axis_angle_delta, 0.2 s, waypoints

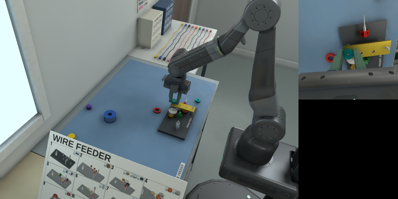R 455 -67 922, 0 0 -100, -100 5 0, 25. Base. Camera 253 843 1688, 26 -72 -64, -92 -39 7

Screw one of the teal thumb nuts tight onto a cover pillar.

position: 0.0 0.0 -0.1; rotation: -0.27 -0.33 -0.91 0.5; gripper: 4.0
base: 0.0 0.0 0.0
